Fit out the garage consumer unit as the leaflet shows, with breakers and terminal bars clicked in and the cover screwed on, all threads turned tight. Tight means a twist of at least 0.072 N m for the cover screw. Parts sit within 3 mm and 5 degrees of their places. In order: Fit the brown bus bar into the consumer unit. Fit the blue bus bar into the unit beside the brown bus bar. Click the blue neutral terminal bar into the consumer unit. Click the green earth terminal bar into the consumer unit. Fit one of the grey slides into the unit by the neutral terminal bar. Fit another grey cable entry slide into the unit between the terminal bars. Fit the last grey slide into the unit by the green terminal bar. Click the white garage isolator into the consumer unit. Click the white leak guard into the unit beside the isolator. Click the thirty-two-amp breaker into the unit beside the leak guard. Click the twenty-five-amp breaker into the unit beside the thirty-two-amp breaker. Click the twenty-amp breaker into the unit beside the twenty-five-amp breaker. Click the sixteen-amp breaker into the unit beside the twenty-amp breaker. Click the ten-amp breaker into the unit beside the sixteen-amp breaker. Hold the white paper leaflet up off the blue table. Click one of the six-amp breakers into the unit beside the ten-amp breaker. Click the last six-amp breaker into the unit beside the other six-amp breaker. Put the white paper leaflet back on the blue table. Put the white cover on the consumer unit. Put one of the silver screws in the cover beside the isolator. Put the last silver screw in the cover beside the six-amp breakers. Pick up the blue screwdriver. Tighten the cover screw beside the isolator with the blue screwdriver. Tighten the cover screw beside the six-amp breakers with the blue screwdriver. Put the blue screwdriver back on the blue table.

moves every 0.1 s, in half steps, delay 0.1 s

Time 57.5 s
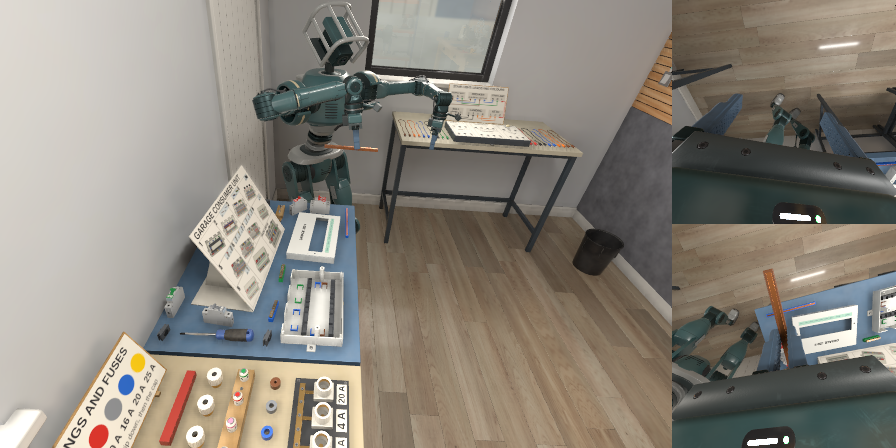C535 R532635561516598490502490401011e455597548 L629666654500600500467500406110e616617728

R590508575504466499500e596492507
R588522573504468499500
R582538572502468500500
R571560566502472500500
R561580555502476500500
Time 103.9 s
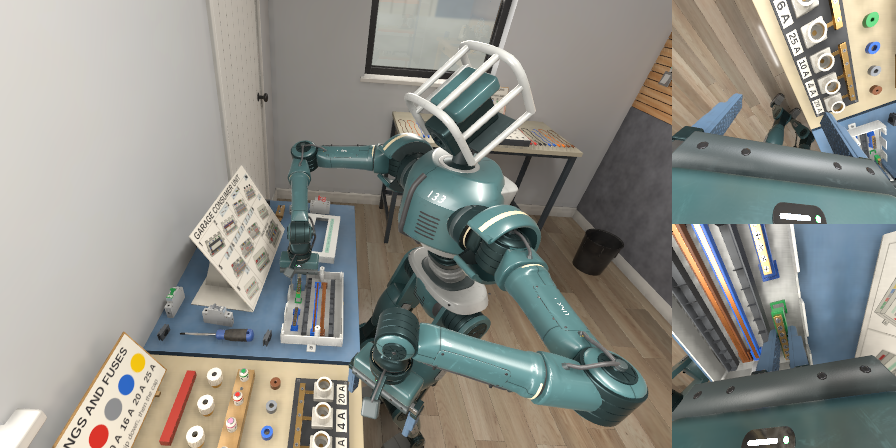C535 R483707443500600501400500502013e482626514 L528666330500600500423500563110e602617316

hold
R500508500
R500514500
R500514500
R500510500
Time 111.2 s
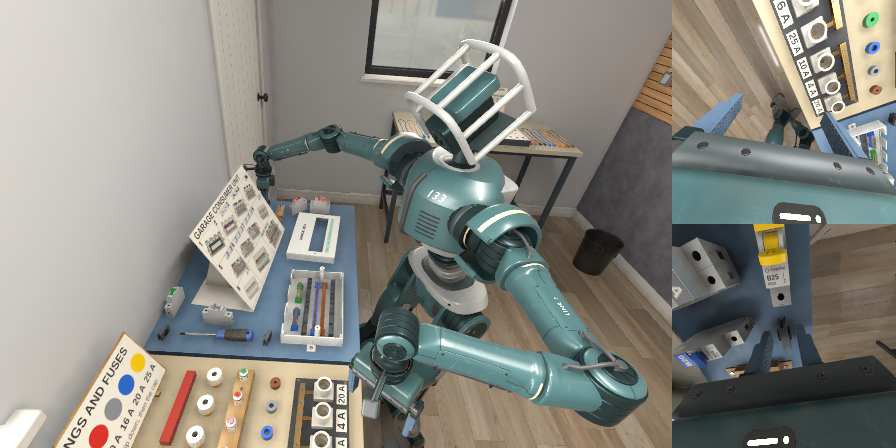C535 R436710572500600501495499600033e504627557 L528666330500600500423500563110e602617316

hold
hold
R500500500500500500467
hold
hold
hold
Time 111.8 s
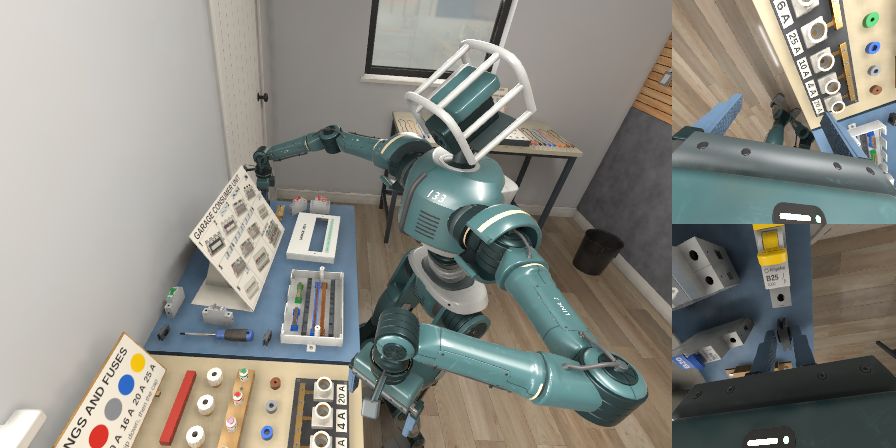C535 R436710572500600501495499600016e504627557 L528666330500600500423500563110e602617316

hold
hold
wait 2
R500484498
R503468493500498500500
R517452481500494500500
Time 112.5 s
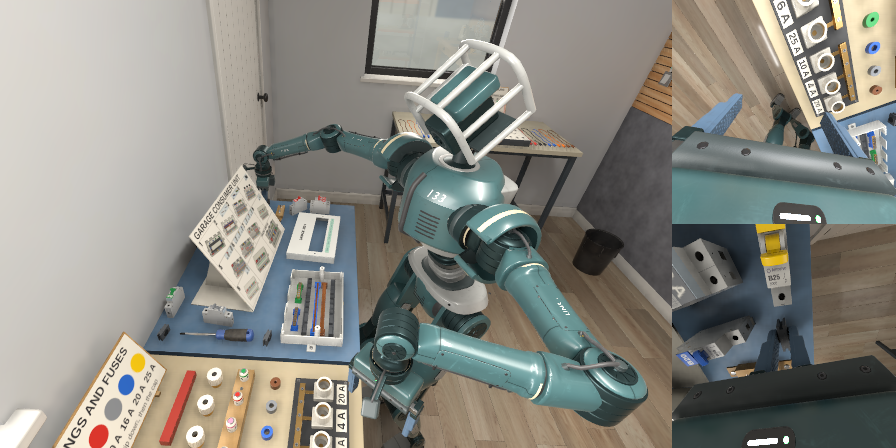C535 R436707572500600501495499600016e505626559 L528666330500600500423500563110e602617316

R536444468500490500500
R556448445500484500500
R572458426500478500500
R576472414500474500500
R575486410500472498500
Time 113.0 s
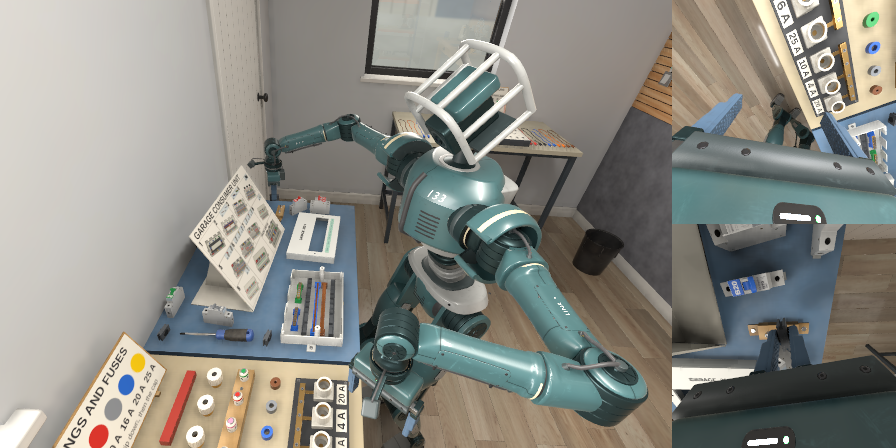C535 R452695556499600502478498598016e523620571 L528666330500600500423500563110e602617316

R572494404500470498500
R568498403500470498500
R565502399500470498500
R561504396500470498500
R554502391500470498500
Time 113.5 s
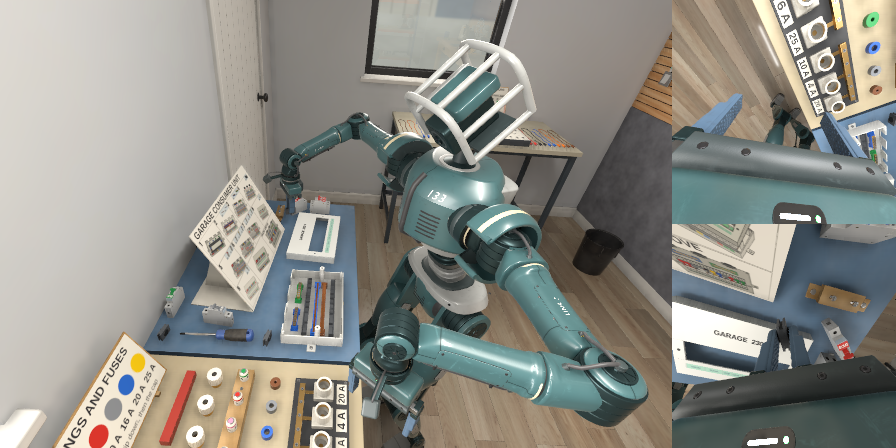C535 R472694525499600502449498586016e527620573 L528666330500600500423500563110e602617316

R548502391500470498500
R542504390500468498500
R537502387498468500500
R533502384498470500500
R525502385500470498500
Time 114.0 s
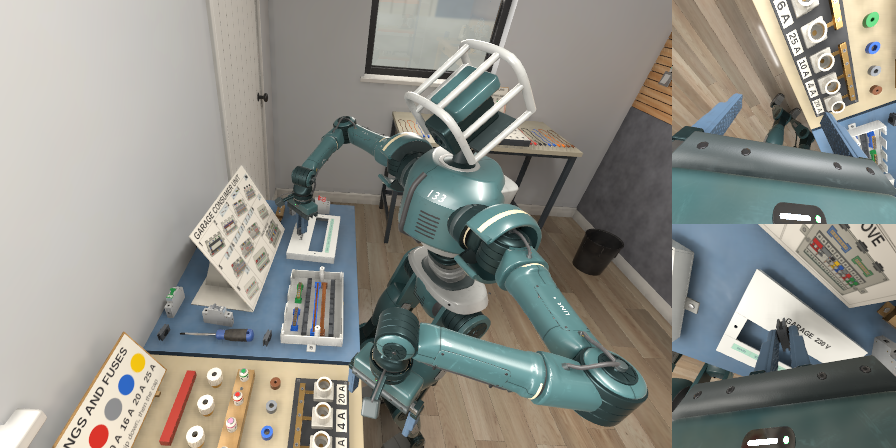C535 R483695494499600501426499567016e511622564 L528666330500600500423500563110e602617316

R519502384500468498500
R512502383500470500500
R506500380500470500500e410460390
R500500381498470500500e421450383
R492498384498470500500e442480385
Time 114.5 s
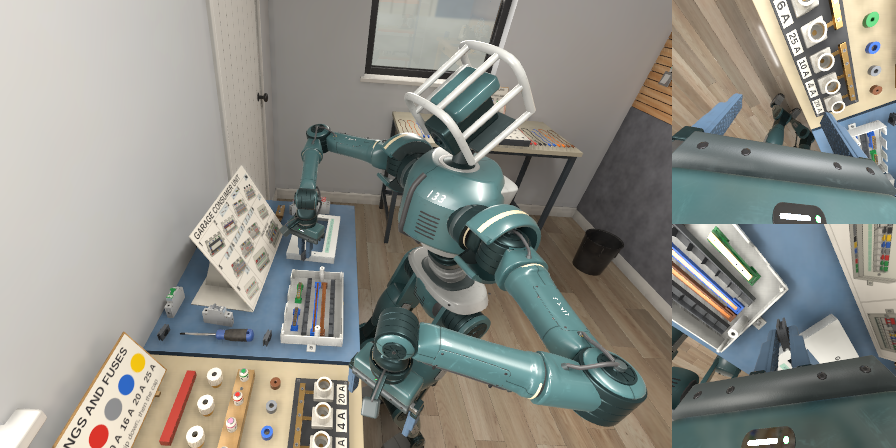C535 R485695464499600501411499545016e488619536 L528666330500600500423500563110e602618316

R492502382500470498500
R486500381500472500500
R480502384498472500500
R476504384498472500500
R473506389498472500500
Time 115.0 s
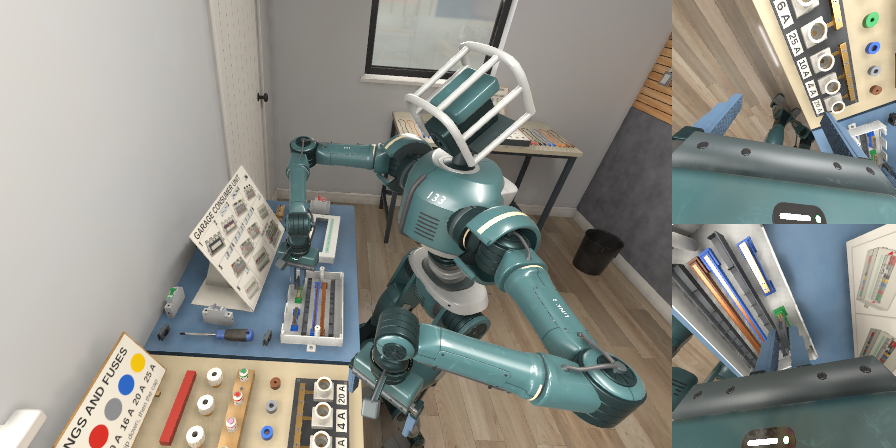C535 R481696432500600501402500519016e480622504 L528666330500600500423500563110e602618316

R471506401498476500500
R473508419498482500500
R479512443498486500500
R485512466500492500500
R492508485500496502500
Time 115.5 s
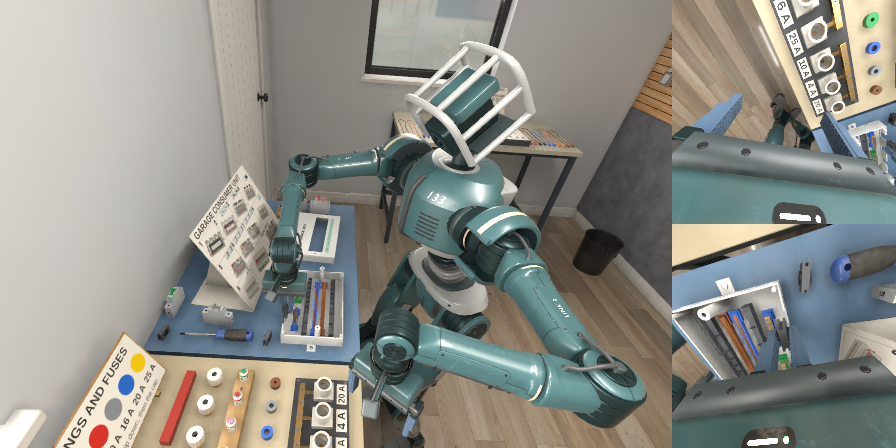C535 R475699411500600501400500502016e482625484 L528666330500600500423500563110e602618316

hold
hold
hold
hold
R496506501500502498500
R494512501
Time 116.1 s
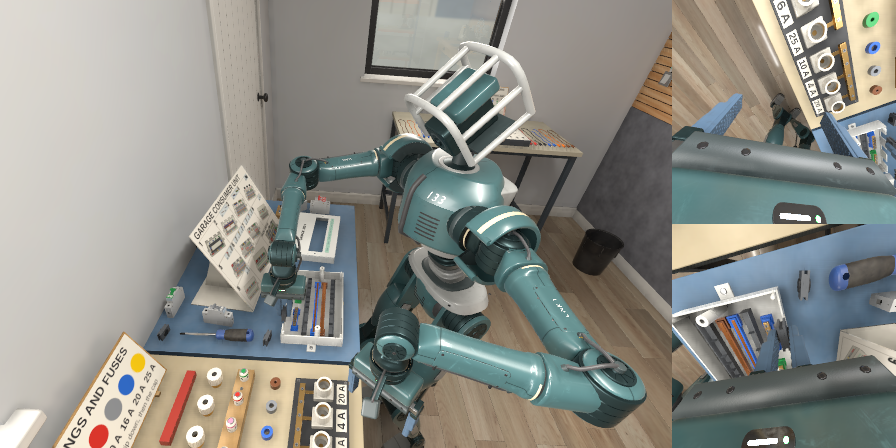C535 R475699411499600501400499502016e483626484 L528666330500600500423500563110e602618316

R498512500
R500510500
R500510500
R500512500
hold
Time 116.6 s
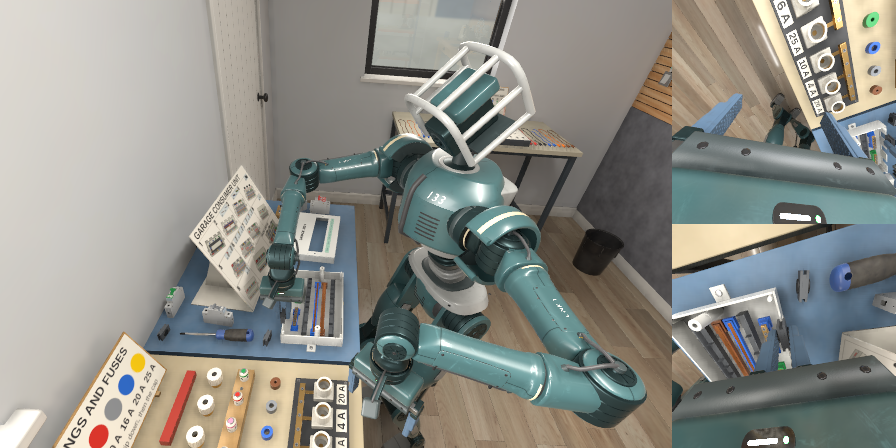C535 R474702411500600501400500503016e483628483 L528666330500600500423500563110e602618316

R500504500
hold
hold
R500512500
R500524500
R500526500
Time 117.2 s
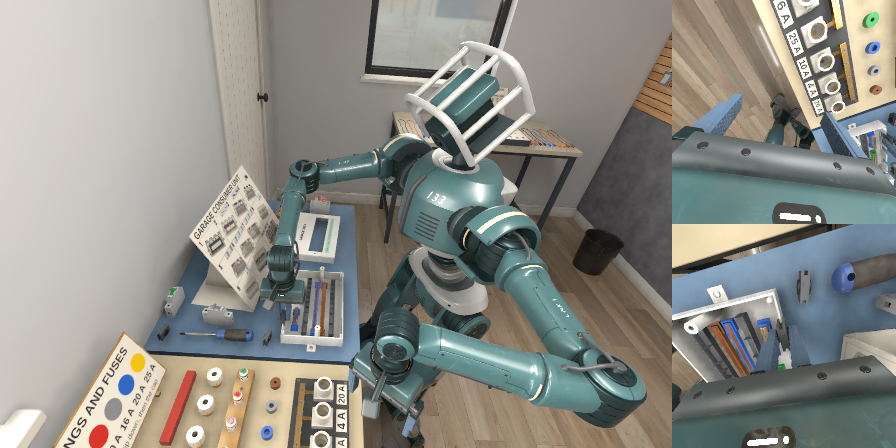C535 R474705411500600501400500503016e483629483 L528666330500600500423500563110e602618316

R498522500
R500512500
hold
hold
R500502500500500498510
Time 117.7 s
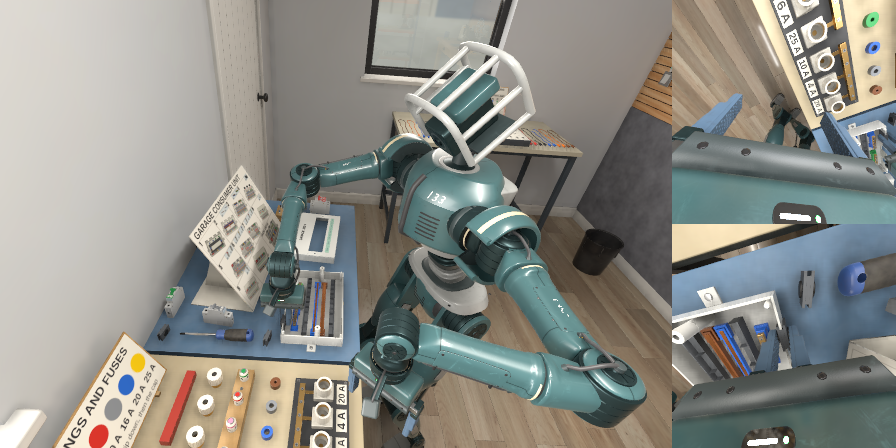C535 R474708411500600500400500503016e483631482 L528666330500600500423500563110e602618316

R500502500500500498506
hold
hold
R500492500
R500478500
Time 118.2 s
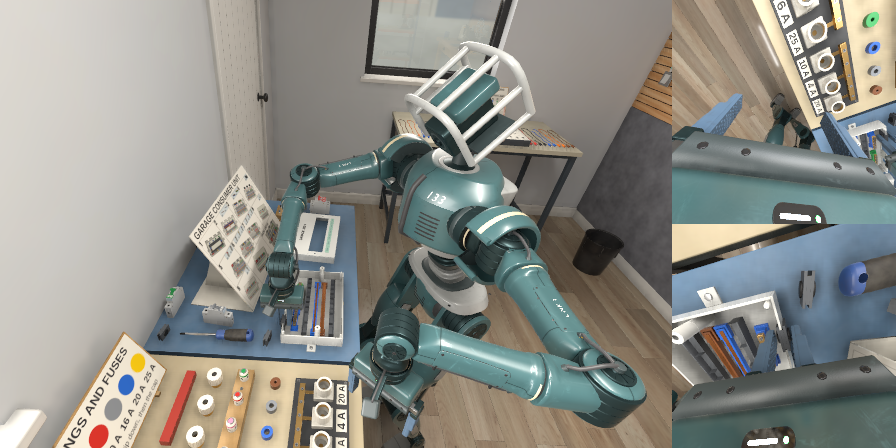C535 R474708411501600500400501503022e483631482 L528666330500600500423500563110e602618316

R493464493500504500511
R483452480500510500500
R470460464500516500500
R458482450500524500500
R462506453500522500500
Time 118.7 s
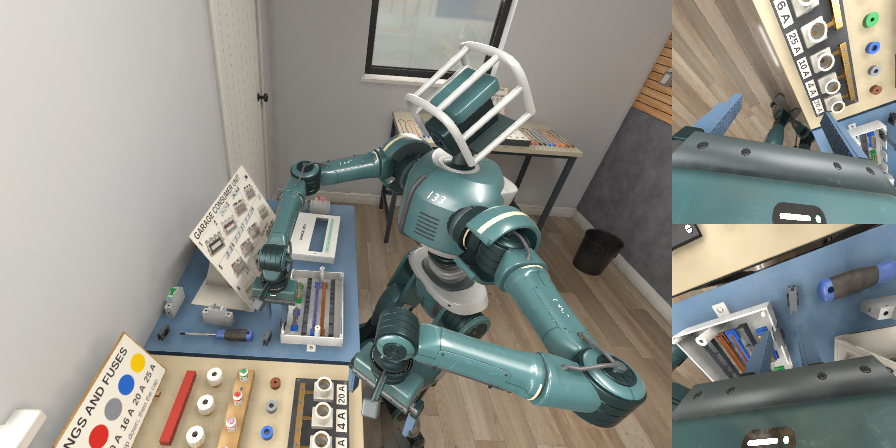C535 R467699402501600500402501517033e485627475 L528666330500600500423500563110e602618316

R475518469500514502500
R488518486500508502500
hold
hold
hold
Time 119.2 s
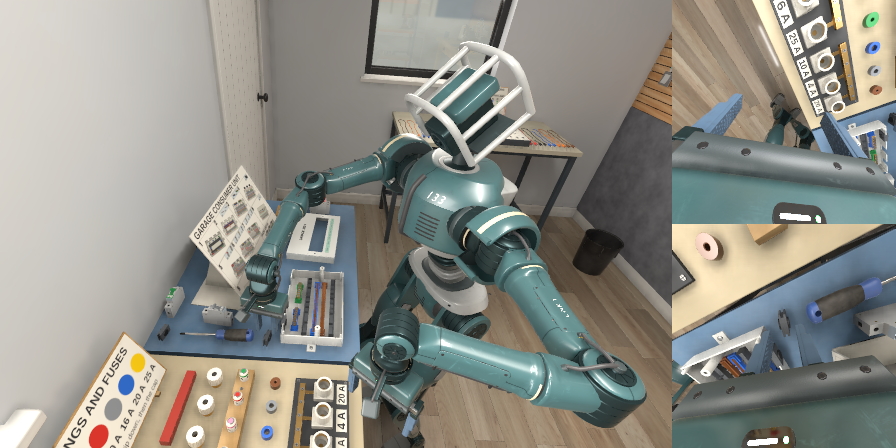C535 R464702400500600501403500522033e488630469 L528666330500600500423500563110e602618316

R498516500
R498532500
R500538500
R500534500
R500524500
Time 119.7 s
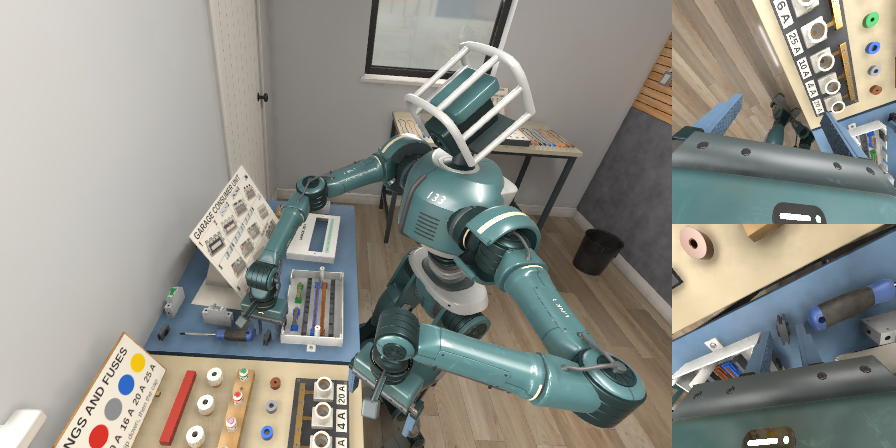C535 R464709400500600500403500522033e490634467 L528666330500600500423500563110e602618316

R500512498
R500506498
hold
hold
R500500502500500500467
hold
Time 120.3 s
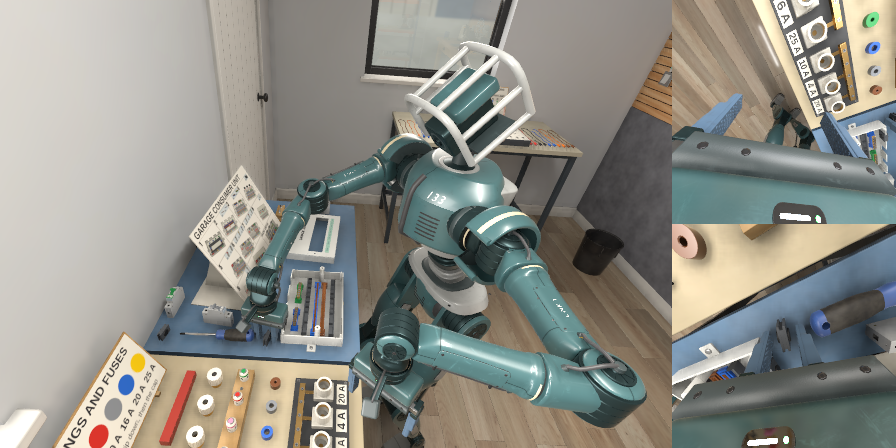C535 R464711399500600500402500522033e490635467 L528666330500600500423500563110e602618316

hold
hold
hold
hold
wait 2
R500488500
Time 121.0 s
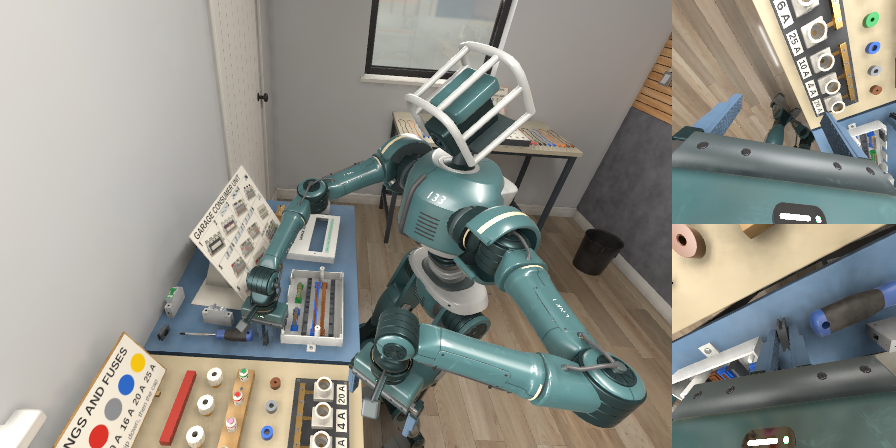C535 R464711400500600500402500522016e490635467 L528666330500600500423500563110e602618316

R500472502
R503454510500498500500
R507444521500496500500
R515446546500492500500
R525456571500486500500
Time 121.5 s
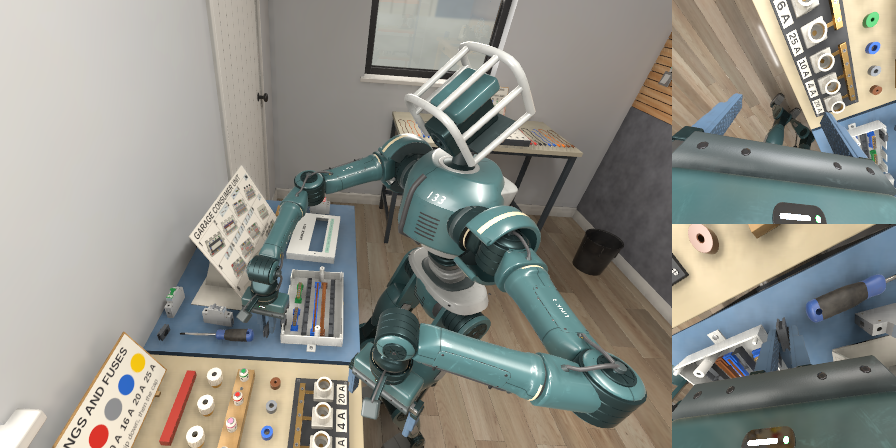C535 R466699405499600500402499519016e485627476 L528666330500600500423500563110e602618316

R529474585500484498500
R530492589500484498500e482478592
R529504581500484500500
R524510565502488500500
R517514546502492498500
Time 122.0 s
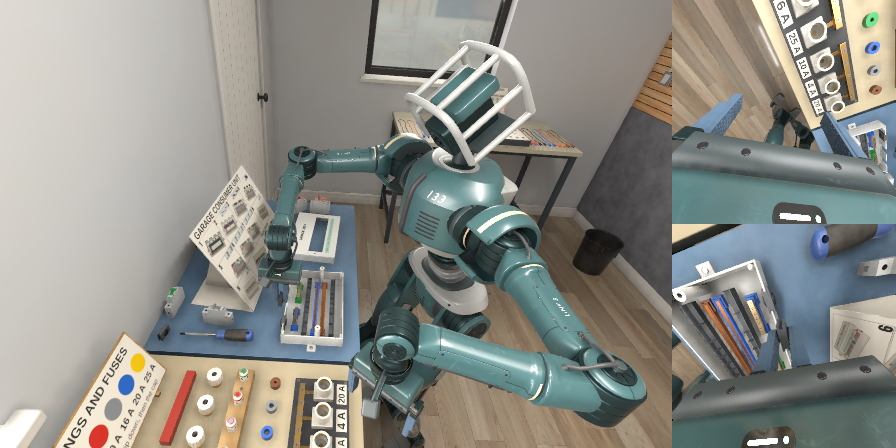C535 R473696425499600499400499506016e480622499 L528666330500600500423500563110e602618316

R508516527
R504512512500498500500
hold
hold
hold
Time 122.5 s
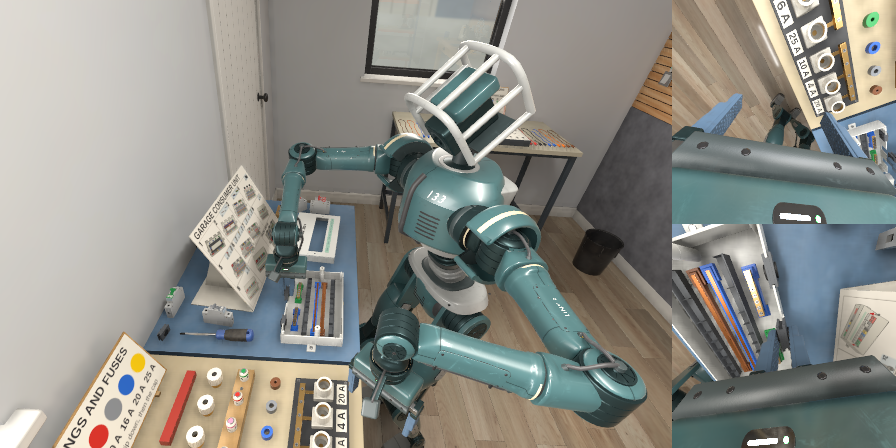C535 R475699430500600500400500503016e480623503 L528666330500600500423500563110e602618316

R498506500
R498514500
R500514500
R500510498
R500510500
R502512500
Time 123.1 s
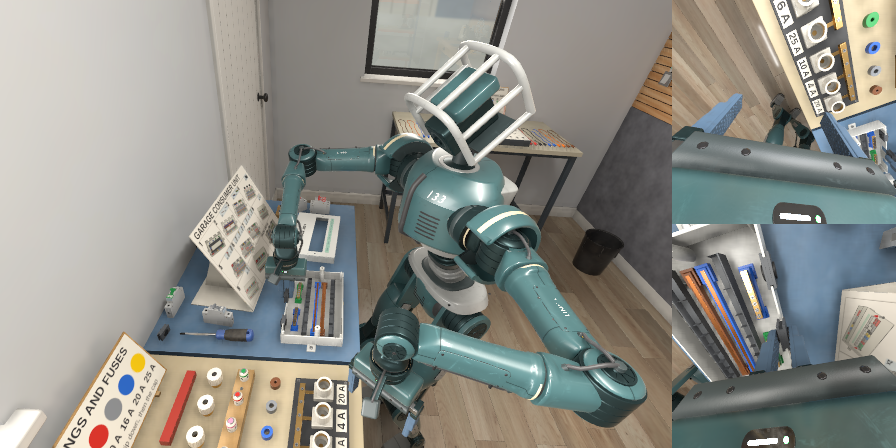C535 R474702430500600500400500503016e480625502 L528666330500600500423500563110e602618316

R500510500
R500508500
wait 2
R500502500
R500498500
hold
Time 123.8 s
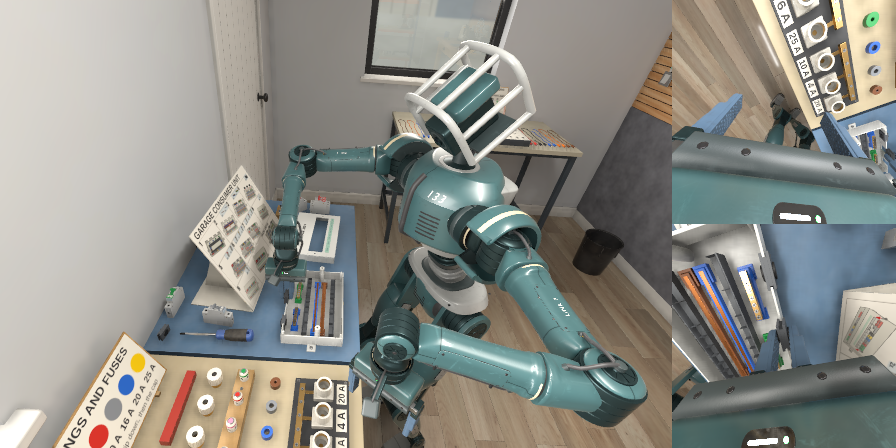C535 R474702430500600500400500503016e480625502 L528666330500600500423500563110e602618316

R502498500
R502504500502500500500
R500508500
R500508500
hold
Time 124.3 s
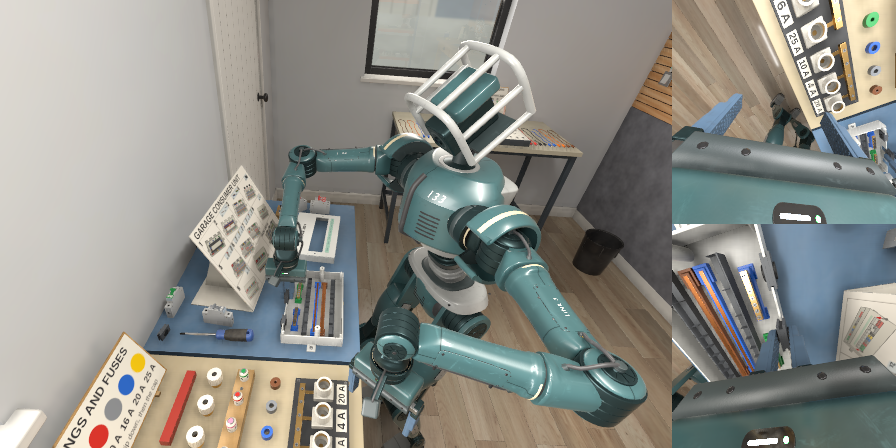C535 R475702430500600500400500503016e480625502 L529666330500600500423500563110e602618316

hold
R501506504500500498500
R501504504
hold
R498504500
R498504498
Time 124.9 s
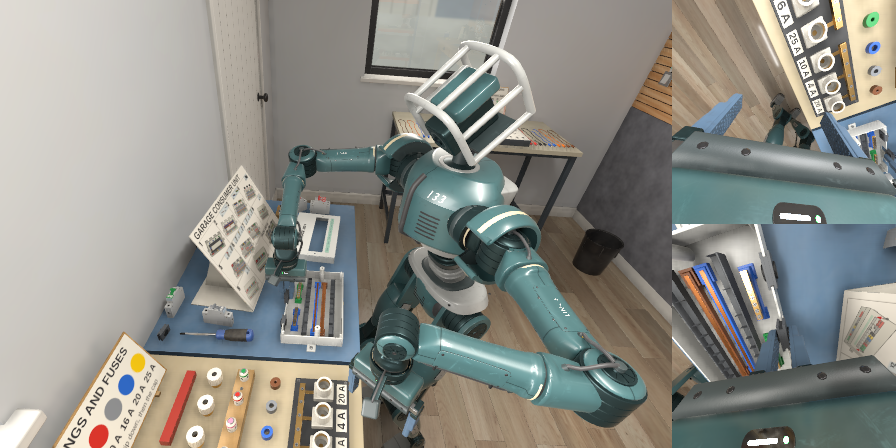C535 R475702430501600500400501503016e480625502 L529666330500600500423500563110e602618316

R502504498
R504504499
R504504501
R502506502
R500508502
R498508502
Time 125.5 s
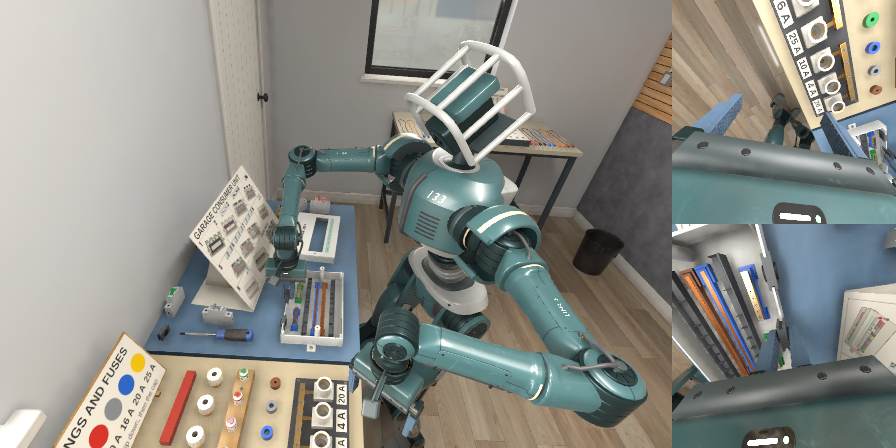C535 R475702430500600500400500503016e480625502 L529666330500600500423500563110e602618316

hold
hold
R498510502
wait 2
R498508502
hold
R499508504
R501508504
R502508502
R500508500
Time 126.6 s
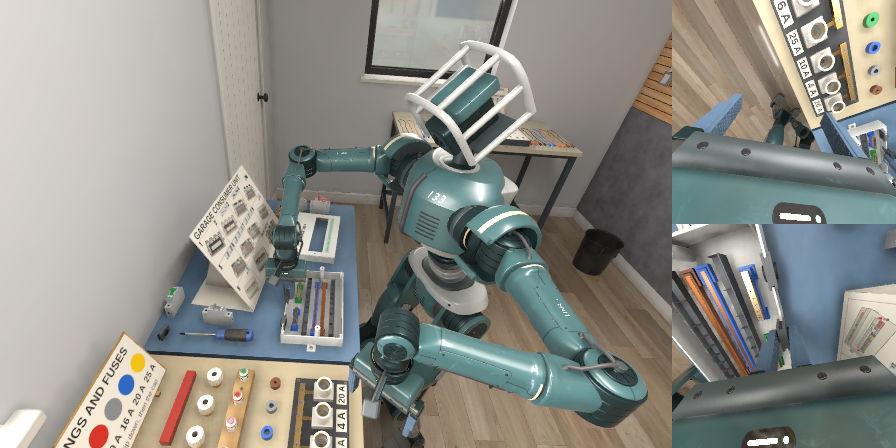C535 R475702430500600499400500503016e480625502 L529666330500600500423500563110e602618316

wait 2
R498508498500500500500
hold
R496506501
R496506503
R499508504
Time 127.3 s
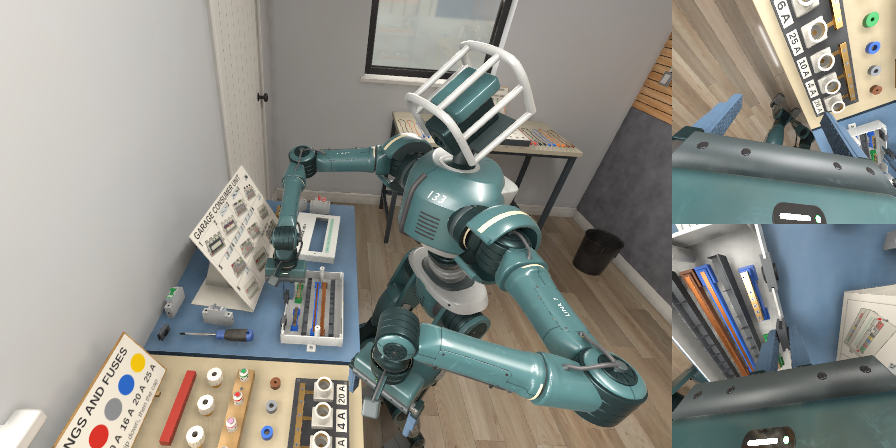C535 R474702430501600500400501502016e480625502 L529666330500600500423500563110e602618316

R499508506
hold
R501508508
R505508507
R505508507
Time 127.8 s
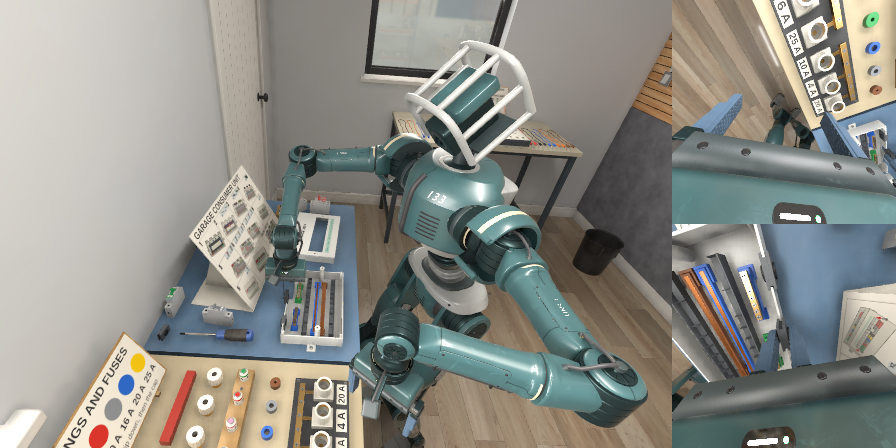C535 R475703431500600499400500502016e480625503 L528666330500600500423500563110e602618316

R500504502
R500504502
R500506500
R500506502500500502500
R498506500
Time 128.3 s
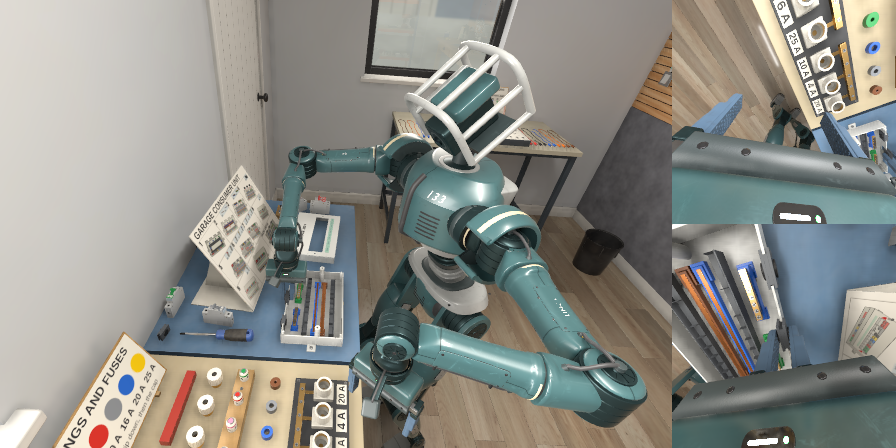C535 R475704431500600499400500502016e480626502 L528666330500600500423500563110e602618316

R498508500
R500508502502500500500
R500508500
R500508500
R500508500500500502500
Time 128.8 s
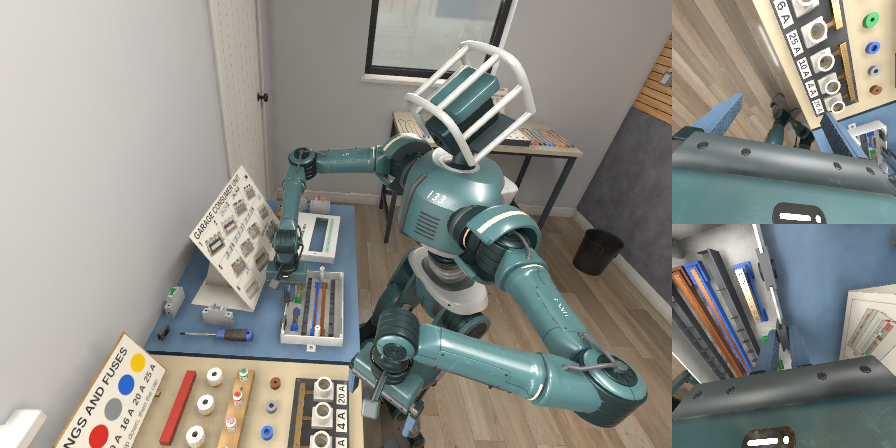C535 R475706431500600500400500502016e481627502 L528666330500600500423500563110e602618316

R500508500
R500508500
R498508500
R498508500
R500508500502500502500
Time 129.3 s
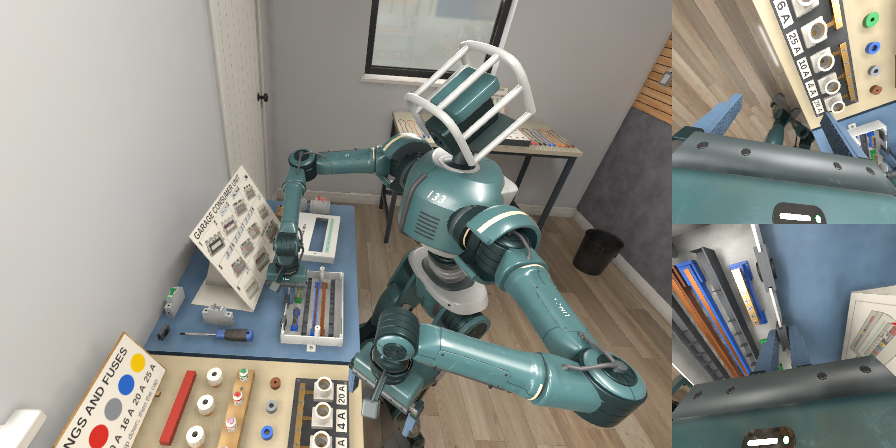C535 R475708431499600501400499502016e481628501 L528666330500600500423500563110e602618316

R500508500
R498508500
R498510502
R498512502
hold
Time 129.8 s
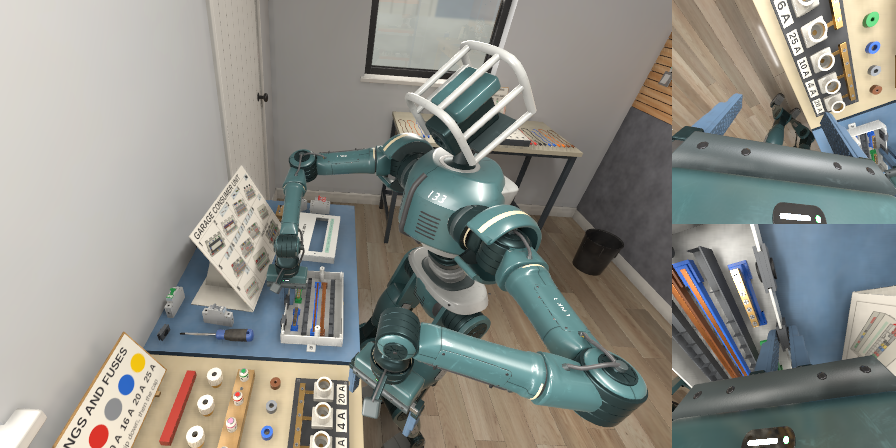C535 R475708431498600501400498502016e481628501 L529666330500600500423500563110e602618316

R500510502502502500500
hold
R500508502
R500508502502500500500
R500500500500500500500
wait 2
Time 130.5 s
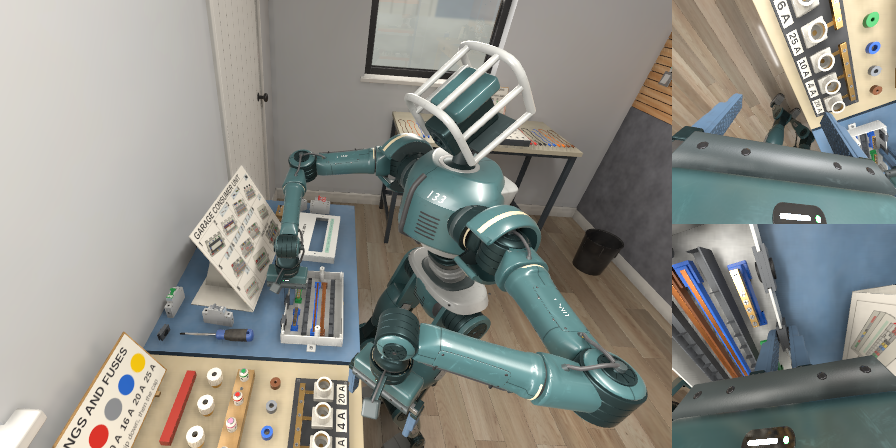C535 R475708431498600501400498503016e481628501 L528666330500600500423500563110e602618316

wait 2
R500492500500498498500
R500488500497498494500
R500498500
R500512500
R500512500
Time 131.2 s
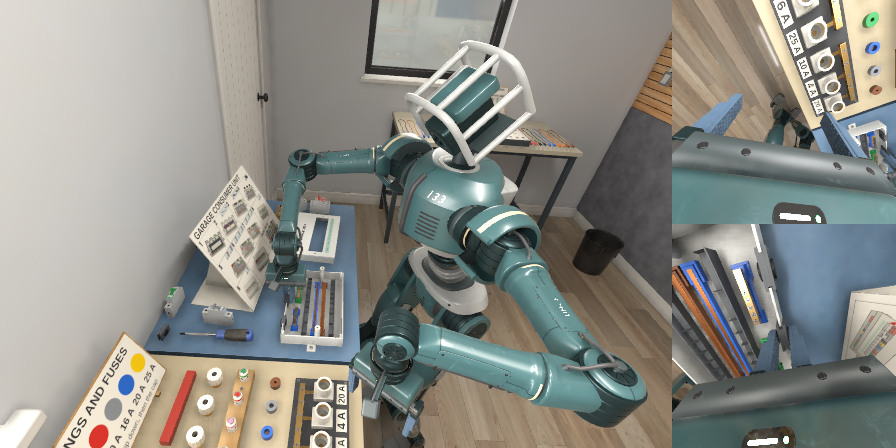C535 R475708431501600500400501502016e481629501 L528666330500600500423500563110e602618316

hold
hold
R500502500500500500510 L500500498500486502500
R500500500500500500506 L499500496502468502500
R500488500 L499500494503452504500
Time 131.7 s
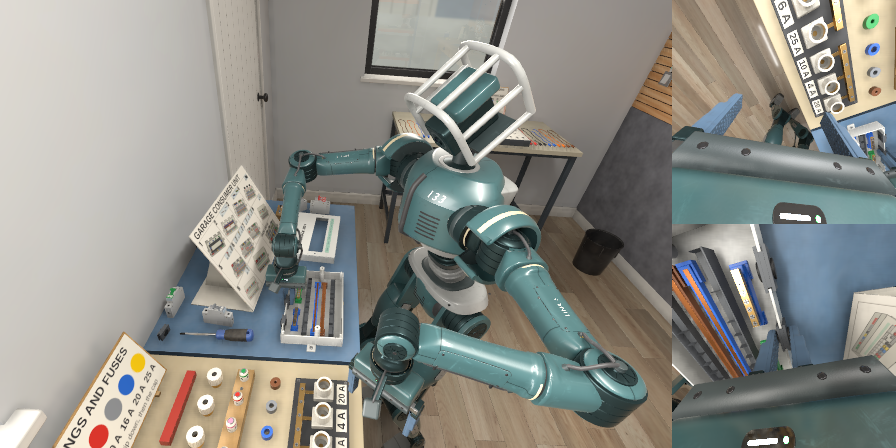C535 R475709431501600500400501502022e481629501 L528666329499600501416499554110e602618316

R500470500 L497500492501440506460
R500446500 L497500490501432506460
R501426504 L498500488501426506460
R500410512 L498500486501424508460
R497400523 L498500488499424508460
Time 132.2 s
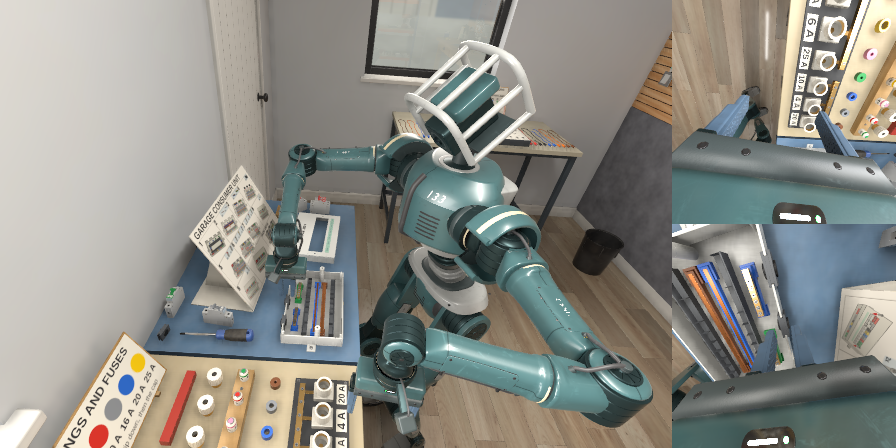C535 R475695431501600500400501502022e480621505 L528666327494600500400494499084e605619317

R496398537 L498500488497424509460
R494406554 L498500488497426507462
R493422570 L498500488497436505500
R489436585502500500500e523464582 L498500490497444505500
R487456597 L499500492497458505500
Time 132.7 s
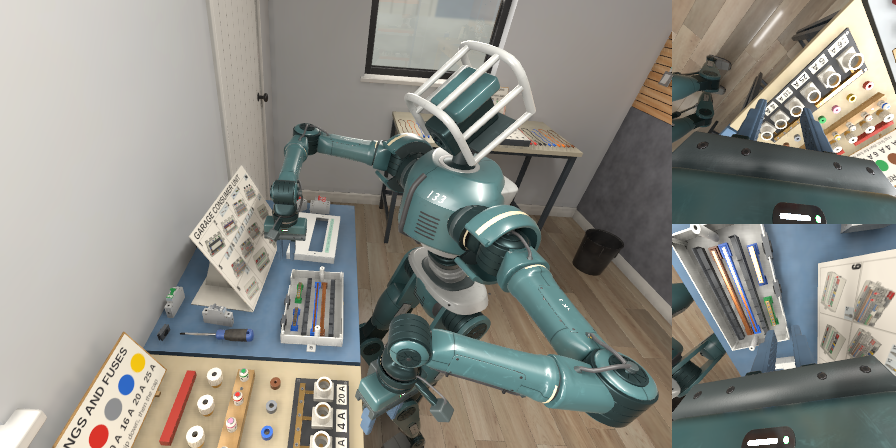C535 R473670445500600500400500503022e484609522 L527666323491599492423488437039e606619317

R488472605 L499498494498472502500
R488486609
R486496609 L500500500500496500500
R486500609
R486500609
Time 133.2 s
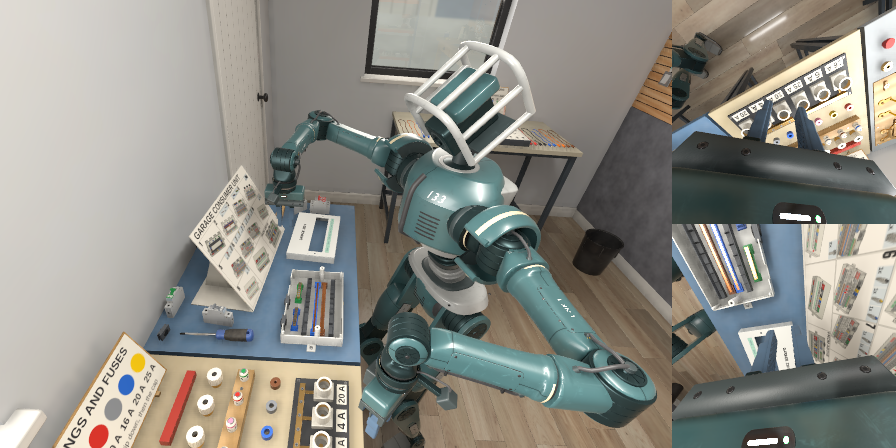C535 R469664475501600500400501503022e496611548 L527666322491599489436486424033e606619317

R486502609
R486506607
R488508595
R492508578
R492510556
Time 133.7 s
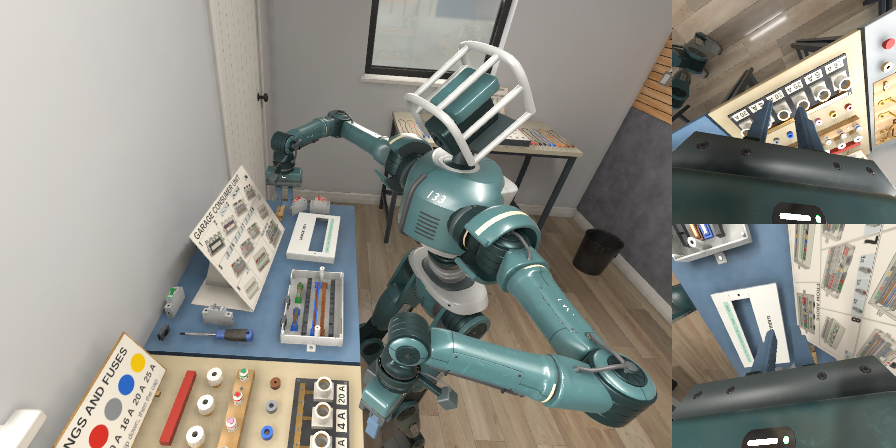C535 R465665503501600500400501502022e511615564 L527666322491599490436486425033e606619317

R495512535
R498510514
R499504504
hold
hold
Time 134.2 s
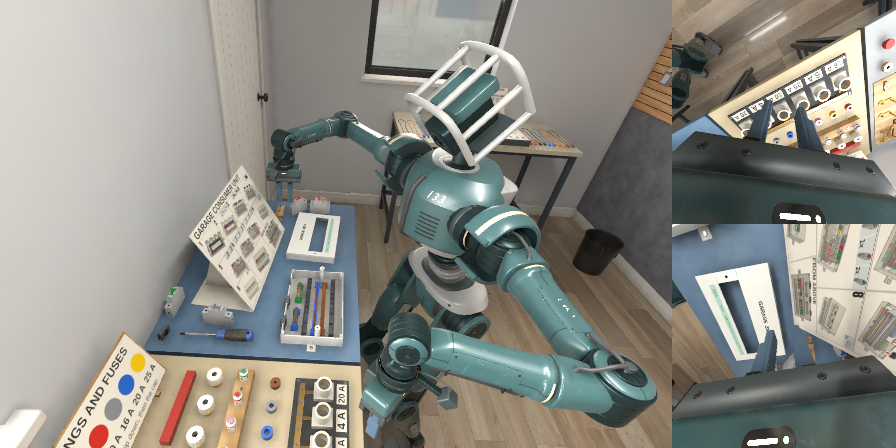C535 R464667510501600501400501502022e514616566 L527666322491599489436486425033e606619317

hold
B500500495
B500500487
B499500478
R500500500 B499500469
B499500460
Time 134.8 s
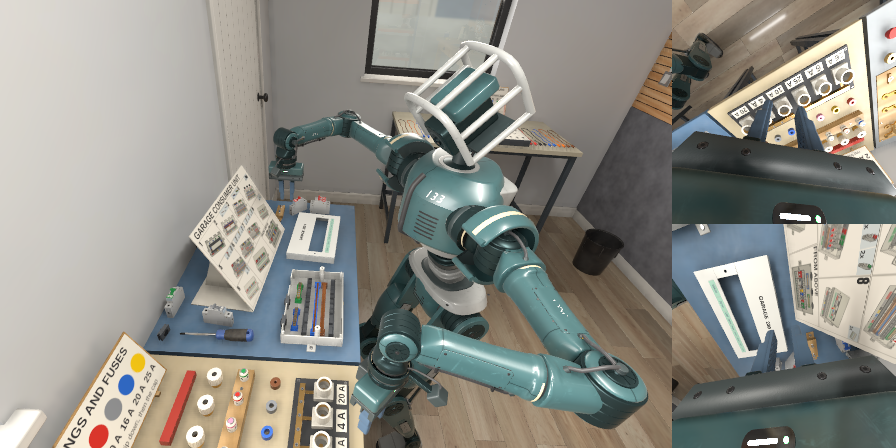C535 R469667517501600501400501509022e522616570 L519666327490599490431486429033e598619316

B499500452
B498500445
B498500439
B498499434
B498499429
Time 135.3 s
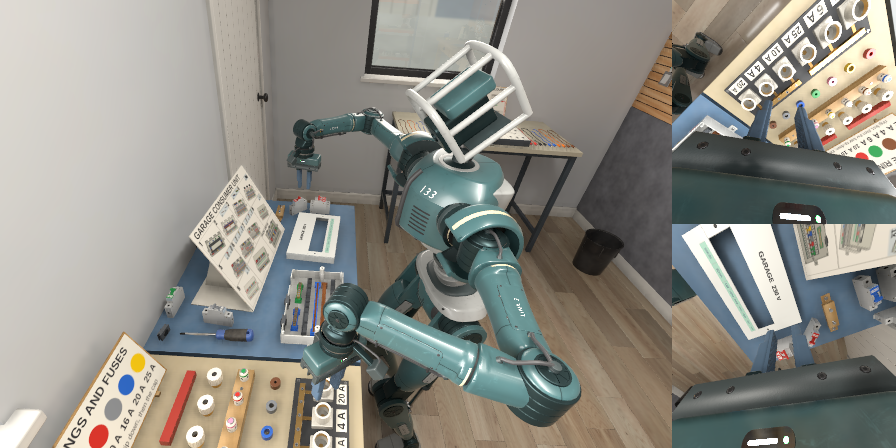C535 R484667539501600500404501528022e550616582 L498666342489599492419486443033e569619318

B498500424
B498500422
B498500422
B498500420
B498500421
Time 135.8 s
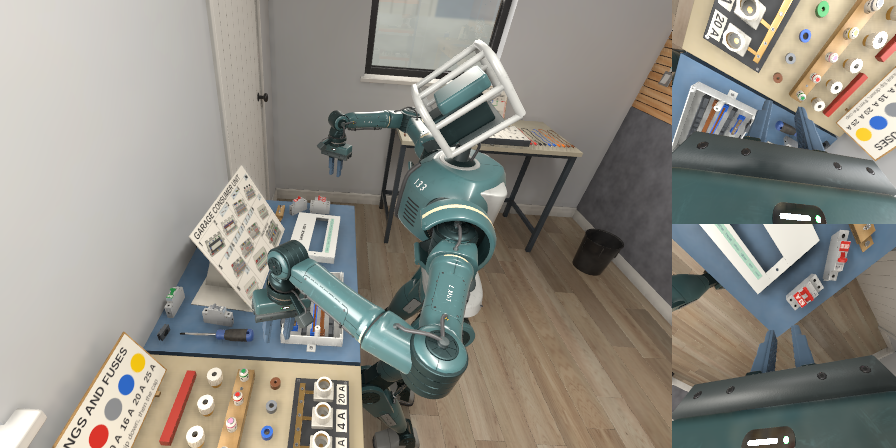C535 R515667567501600500416501555022e591616588 L471666374487599496406486470033e531619330

B498500423
B498500426
B498500430
B498499434
B498499439
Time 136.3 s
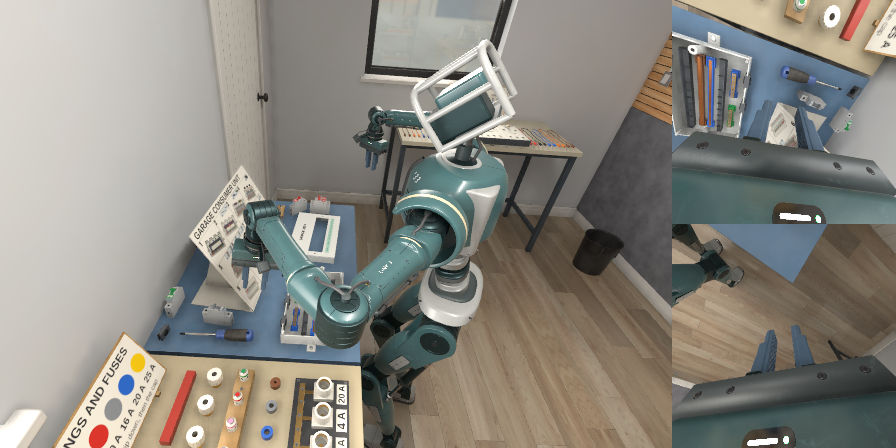C535 R552667583501600500435501576022e630616583 L455666412486599500401486498033e500619351

B498500445
B499500453
B499500461
B499500469
B499500478
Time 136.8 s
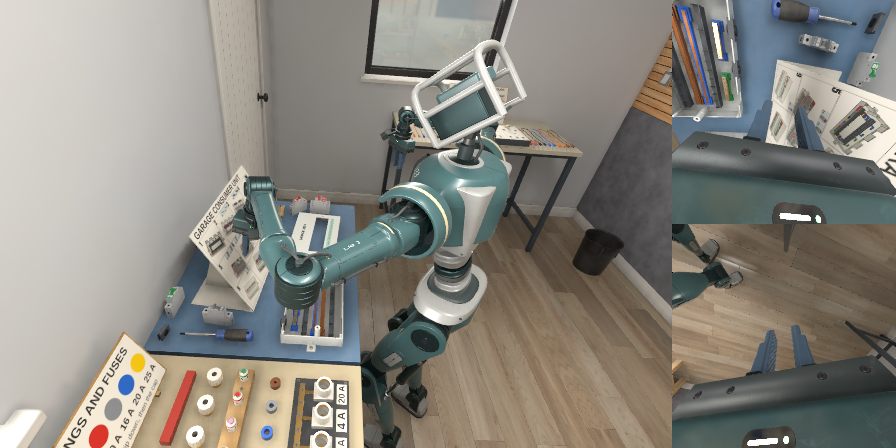C535 R578667588501600500451501587022e653616574 L450666438486599502402486516033e485619368

B500500488
hold
hold
hold
hold
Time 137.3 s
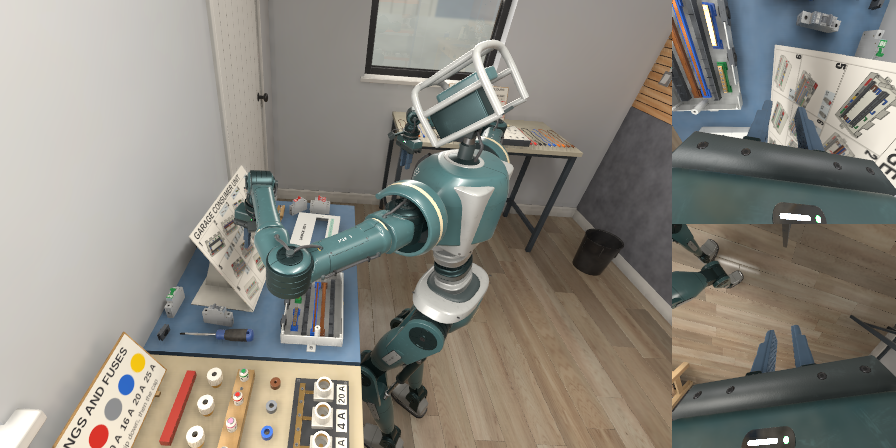C535 R582667588501600500453501588022e655616573 L450666442486599503403486519033e483619370

hold
L493500481
L485500458
L474500437
L464500425
